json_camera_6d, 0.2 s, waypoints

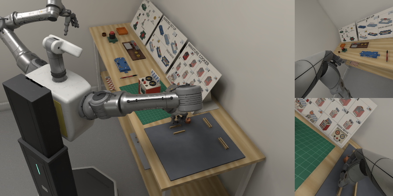R 173 141 1615, -3 78 63, 91 -24 35, 0, tips 18 40 122, 19 65 123, 7 47 72, -11 44 65. L -468 -424 1726, -3 78 63, -30 59 -75, 104, tips 9 10 133, 25 -112 135, 6 -113 135, -11 -113 131. Base. Camera 1148, 3 -78 -63
{"right": {"position": [0.173, 0.141, 1.615], "rotation": [-0.423, -0.579, 0.697, 0.905, -0.242, 0.349], "gripper": 0.000, "thumb": [0.018, 0.040, 0.122], "index": [0.019, 0.065, 0.123], "middle": [0.007, 0.047, 0.072], "ring": [-0.011, 0.044, 0.065]}, "left": {"position": [-0.468, -0.424, 1.726], "rotation": [0.953, 0.213, -0.217, -0.302, 0.593, -0.747], "gripper": 0.104, "thumb": [0.009, 0.010, 0.133], "index": [0.025, -0.112, 0.135], "middle": [0.006, -0.113, 0.135], "ring": [-0.011, -0.113, 0.131]}, "base": [0.000, 0.000, 0.000]}

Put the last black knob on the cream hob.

{"right": {"position": [0.173, 0.135, 1.610], "rotation": [-0.423, -0.579, 0.697, 0.906, -0.240, 0.350], "gripper": 0.000, "thumb": [0.018, 0.044, 0.121], "index": [0.019, 0.061, 0.122], "middle": [0.007, 0.047, 0.071], "ring": [-0.011, 0.045, 0.063]}, "left": {"position": [-0.468, -0.424, 1.726], "rotation": [0.953, 0.212, -0.217, -0.302, 0.593, -0.747], "gripper": 0.104, "thumb": [0.009, 0.010, 0.133], "index": [0.025, -0.112, 0.135], "middle": [0.006, -0.113, 0.135], "ring": [-0.011, -0.113, 0.131]}, "base": [0.000, 0.000, 0.000]}
